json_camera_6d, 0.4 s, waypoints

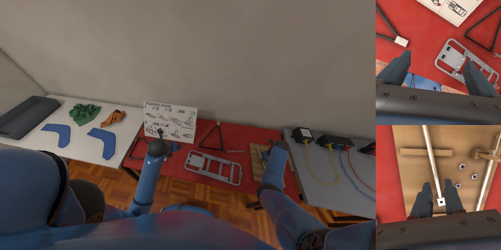R 543 248 881, 10 56 82, 99 -8 -7, 24. L -87 136 720, 16 20 97, 97 -19 -12, 94. Base. Camera 902, 0 -62 -78
{"right": {"position": [0.543, 0.248, 0.881], "rotation": [-0.022, -0.822, 0.568, 0.994, -0.078, -0.073], "gripper": 0.024}, "left": {"position": [-0.087, 0.136, 0.720], "rotation": [-0.162, -0.960, 0.228, 0.974, -0.193, -0.119], "gripper": 0.094}, "base": [0.000, 0.000, 0.000]}

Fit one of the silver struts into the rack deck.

{"right": {"position": [0.544, 0.263, 0.902], "rotation": [-0.021, -0.817, 0.576, 0.996, -0.065, -0.056], "gripper": 0.024}, "left": {"position": [-0.086, 0.136, 0.721], "rotation": [-0.162, -0.960, 0.228, 0.974, -0.193, -0.119], "gripper": 0.094}, "base": [0.000, 0.000, 0.000]}
